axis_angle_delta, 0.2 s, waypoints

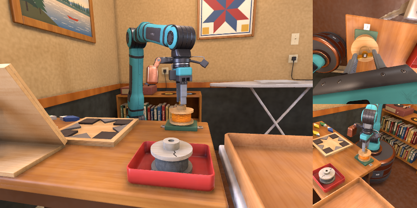R 671 251 908, 0 0 -100, 99 13 0, 43. Camera 1331 155 1023, -98 0 -19, 1 100 -3

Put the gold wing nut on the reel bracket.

position: 0.0 0.0 -0.1; rotation: 0.00 0.00 -1.00 37.0; gripper: 3.3
